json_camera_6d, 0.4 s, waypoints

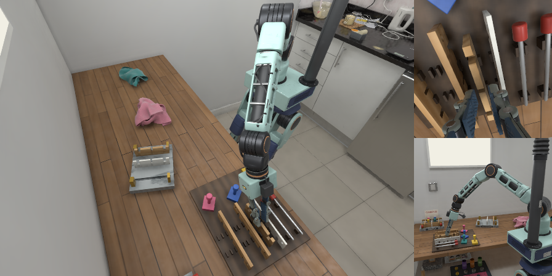R 174 258 706, 17 88 45, 88 -34 33, 20. Camera 765, 2 -69 -72
{"arm": {"position": [0.174, 0.258, 0.706], "rotation": [-0.438, -0.342, 0.831, 0.883, -0.336, 0.328], "gripper": 0.020}}

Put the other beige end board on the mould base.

{"arm": {"position": [0.174, 0.272, 0.719], "rotation": [-0.438, -0.341, 0.832, 0.883, -0.335, 0.328], "gripper": 0.020}}
